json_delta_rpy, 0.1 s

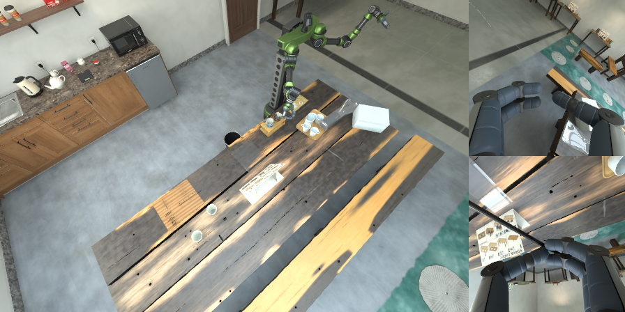R 562 -788 426, 49 -20 -85, 44 89 4, 0, tips 0 -6 129, 12 6 132, -12 3 130. L 582 656 599, 84 20 -51, 42 -83 37, 14, tips 0 16 129, 12 -15 131, -12 -15 131. Base. Camera 1091 -1821 1850, -37 27 -89, 68 73 -6

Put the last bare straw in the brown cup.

{"right": {"position": {"x": 0.3, "y": 0.3, "z": 0.0}}, "left": {"position": {"x": 0.4, "y": 0.3, "z": -0.3}, "grip": 0.12}, "base": {"forward": 0.3, "left": 14.6, "turn_left": -0.9}}
